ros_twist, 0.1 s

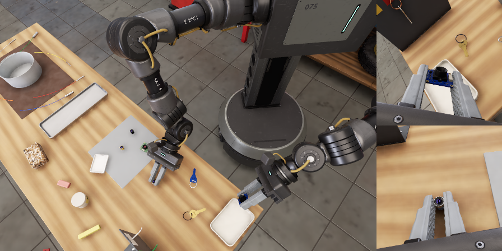R 518 -576 19, 66 -47 -58, -58 -81 0, 13. L 621 -300 121, 38 -78 -50, -81 -2 -59, 31. Camera 759 -419 819, -49 -4 -87, 4 100 -6

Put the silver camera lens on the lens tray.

right_twist: {linear: {x: 0.000, y: -0.001, z: 0.053}, angular: {x: 0.00, y: 0.00, z: 0.00}}
right_gripper: {position: 0.009}
left_twist: {linear: {x: 0.000, y: 0.000, z: 0.000}, angular: {x: 0.00, y: 0.00, z: 0.00}}
left_gripper: {position: 0.021}
